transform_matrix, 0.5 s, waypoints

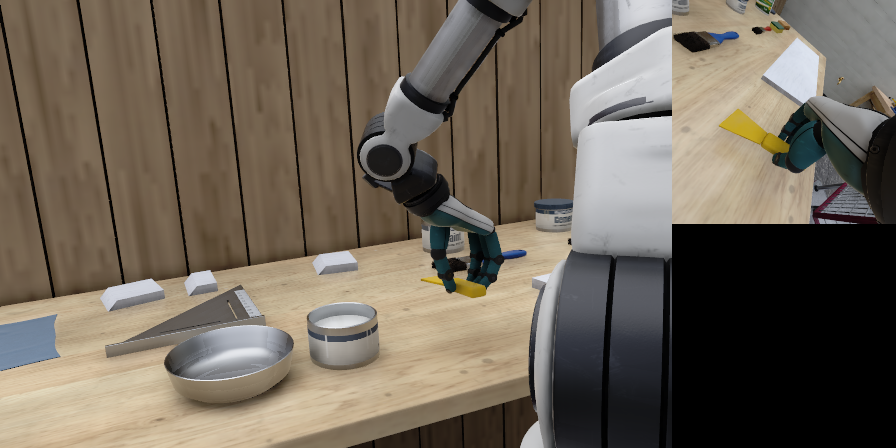R 482 -537 85, -1 0 -100, -68 -73 0, 20, tips 16 29 124, 20 64 125, 4 63 125, -13 62 121. Camera 303 216 333, 44 -88 -19, -90 -43 -8
matrix: 0.732 -0.681 -0.006 0.482 -0.681 -0.732 0.004 -0.537 -0.007 0.001 -1.000 0.085; gripper: 0.020; thumb: 0.016 0.029 0.124; index: 0.020 0.064 0.125; middle: 0.004 0.063 0.125; ring: -0.013 0.062 0.121

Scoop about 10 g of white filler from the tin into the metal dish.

matrix: 0.766 -0.588 -0.262 0.506 -0.550 -0.809 0.209 -0.477 -0.335 -0.016 -0.942 0.152; gripper: 0.005; thumb: 0.016 0.056 0.114; index: 0.021 0.047 0.120; middle: 0.005 0.055 0.122; ring: -0.012 0.059 0.120
